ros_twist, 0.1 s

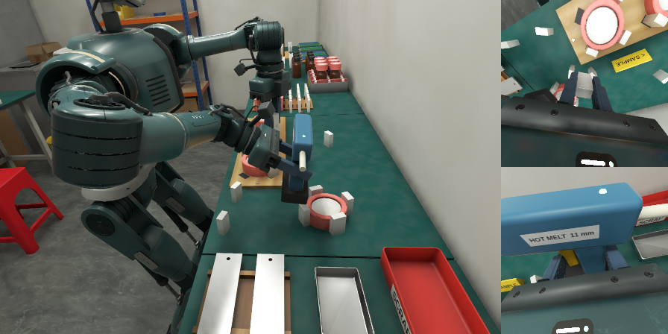R 477 -204 176, 87 -1 -50, -1 -100 0, 58. L 403 -17 202, 1 -1 -100, 59 80 -1, 25. Base. Camera 438 -745 513, -12 84 -52, 99 9 -8

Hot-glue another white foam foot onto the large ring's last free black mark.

right_twist: {linear: {x: 0.000, y: 0.000, z: 0.000}, angular: {x: 0.00, y: 0.00, z: 0.00}}
right_gripper: {position: 0.055}
left_twist: {linear: {x: -0.113, y: 0.014, z: -0.098}, angular: {x: -0.01, y: 0.03, z: 1.45}}
left_gripper: {position: 0.024}
cmd_vel: {linear: {x: 0.000, y: 0.000}, angular: {z: 0.00}}
